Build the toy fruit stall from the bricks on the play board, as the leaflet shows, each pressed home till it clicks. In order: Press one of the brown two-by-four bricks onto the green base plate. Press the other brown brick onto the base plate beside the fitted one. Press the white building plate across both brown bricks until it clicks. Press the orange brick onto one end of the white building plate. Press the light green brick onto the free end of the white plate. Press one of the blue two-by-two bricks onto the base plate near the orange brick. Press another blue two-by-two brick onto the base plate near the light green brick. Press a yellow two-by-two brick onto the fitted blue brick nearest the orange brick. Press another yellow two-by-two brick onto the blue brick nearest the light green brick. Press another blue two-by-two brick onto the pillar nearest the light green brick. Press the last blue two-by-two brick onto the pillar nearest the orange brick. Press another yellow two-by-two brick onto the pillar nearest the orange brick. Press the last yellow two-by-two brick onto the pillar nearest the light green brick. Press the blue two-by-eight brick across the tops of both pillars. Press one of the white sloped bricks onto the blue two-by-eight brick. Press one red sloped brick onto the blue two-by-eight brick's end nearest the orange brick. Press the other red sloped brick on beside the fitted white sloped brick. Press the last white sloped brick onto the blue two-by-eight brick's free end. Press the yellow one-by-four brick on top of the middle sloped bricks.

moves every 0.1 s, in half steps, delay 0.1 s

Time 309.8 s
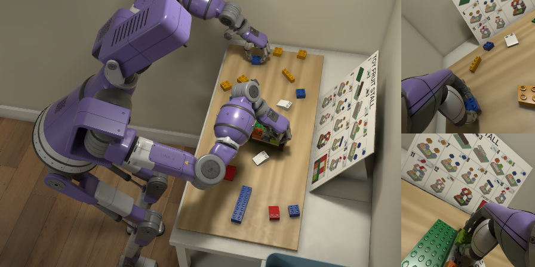C552 R543859526501600500592499461025t515526624i524566625m506567625r490543556e485826469 L533865627499600500401500516025t515474624i523434625m506434625r490457556e440799655

R500490500t500499500i500501500 L498480410500508500500
R500472496t500499500i500502500m500502500 L499488390500510500500
R503456486t500499500i500502500m500502500e509466483 L498494384500510500500e547526485
R507458451500490500500t500495500i500506500m500506500r500499502e502458446 L498496378500510502500e561528480
R513474417500482500500t500492500i500509500m500509500r500499505e486474413 L498496380500510502500
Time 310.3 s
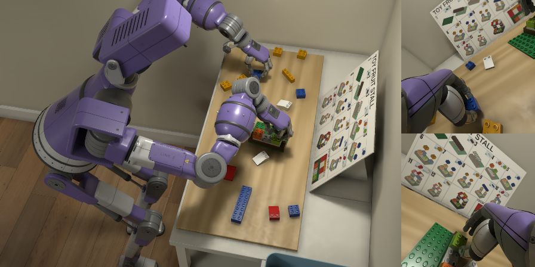C552 R543852523501600500593499462031t515523624i524569625m506569625r490543556e486822468 L532860600499600500403499524025t515474624i523434625m506434625r490457556e448804652

R515496393500478502500i500507500m500507500r500498507e467492396 L498500378500512500500
R516514385500478502500t500497500r500498506e453506397 L498498380500510500500
R516522381502478500500r500499505e446514405 L496498382498510502500
R518524377500476500500r500500504 L496498380498510500500
R518524377500478500500 L497500394500510500500
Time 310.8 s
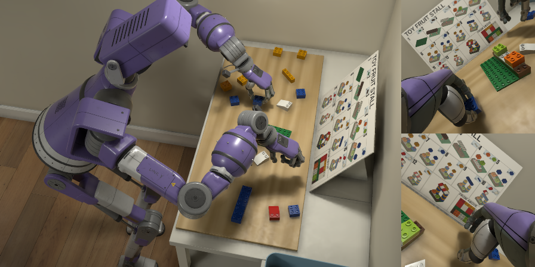C552 R547853493501600500598500482046t515516624i524577625m506577625r490540564e476820442 L531860567498600500406498533025t515474624i523434625m506434625r490457556e467814641

R518522379500478500500r500500501 L498504414500510500500
R513520397500478500500 L500512442500508500500
R512520413500478500500 L499518462500506500500
R510520439500482500500 L499512482500504500500
R505520458500486500500
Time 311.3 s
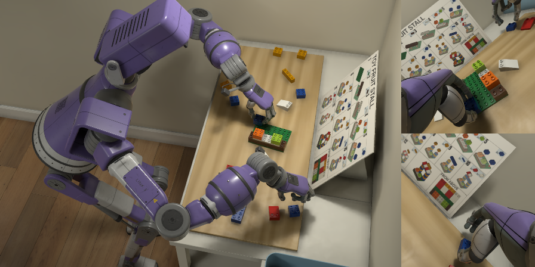C552 R551859464500600500600500503046t515516624i524577625m506577625r490541566e462820425 L530862549498600501408498540025t515474624i523434625m506434625r490457556e479821628

R503512480500492500500 L500502500
R500504494
R500502500
hold
R500502500
R500514500e500498500 L504502498498500500500
